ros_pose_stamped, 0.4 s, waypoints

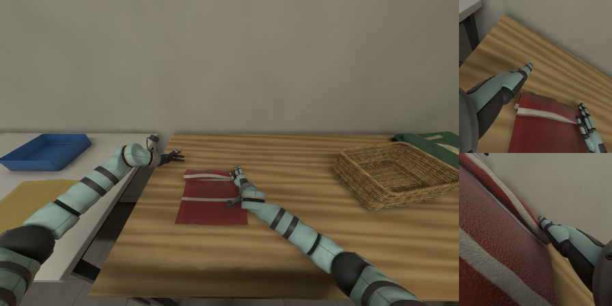R 622 -39 -19, 41 11 -90, 90 8 42, 25, tips 47 87 62, 23 121 81, 4 129 86. L 647 181 101, 3 -93 -38, -79 -25 55, 25, tips 47 -87 62, 22 -121 81, 4 -128 86. Base. Head 0 30. Camera 172 1 543, 77 0 -64, 0 -100 0
right_pose: {position: {x: 0.6216, y: -0.0389, z: -0.0189}, orientation: {x: 0.652, y: 0.726, z: 0.184, w: 0.119}}
right_gripper: {position: 0.0250}
right_thumb: {thumb_x: 0.0465, thumb_y: 0.0871, thumb_z: 0.0624}
right_index: {index_x: 0.0227, index_y: 0.1208, index_z: 0.0814}
right_middle: {middle_x: 0.0038, middle_y: 0.1285, middle_z: 0.0861}
left_pose: {position: {x: 0.6473, y: 0.1815, z: 0.1008}, orientation: {x: 0.747, y: -0.360, z: 0.258, w: 0.496}}
left_gripper: {position: 0.0250}
left_thumb: {thumb_x: 0.0467, thumb_y: -0.0870, thumb_z: 0.0624}
left_index: {index_x: 0.0224, index_y: -0.1207, index_z: 0.0812}
left_middle: {middle_x: 0.0035, middle_y: -0.1284, middle_z: 0.0861}
base: {forward: 0.0000, left: 0.0000, turn_left: 0.000}
head: {pan: -0.001, tilt: 0.523}

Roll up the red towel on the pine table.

right_pose: {position: {x: 0.6217, y: -0.0392, z: -0.0190}, orientation: {x: 0.652, y: 0.726, z: 0.184, w: 0.119}}
right_gripper: {position: 0.0251}
right_thumb: {thumb_x: 0.0473, thumb_y: 0.0874, thumb_z: 0.0622}
right_index: {index_x: 0.0228, index_y: 0.1209, index_z: 0.0812}
right_middle: {middle_x: 0.0037, middle_y: 0.1286, middle_z: 0.0859}
left_pose: {position: {x: 0.6596, y: 0.1486, z: 0.1229}, orientation: {x: 0.711, y: -0.184, z: 0.286, w: 0.615}}
left_gripper: {position: 0.0252}
left_thumb: {thumb_x: 0.0469, thumb_y: -0.0867, thumb_z: 0.0626}
left_index: {index_x: 0.0223, index_y: -0.1208, index_z: 0.0810}
left_middle: {middle_x: 0.0035, middle_y: -0.1285, middle_z: 0.0859}
base: {forward: -0.0001, left: 0.0000, turn_left: 0.000}
head: {pan: -0.001, tilt: 0.525}
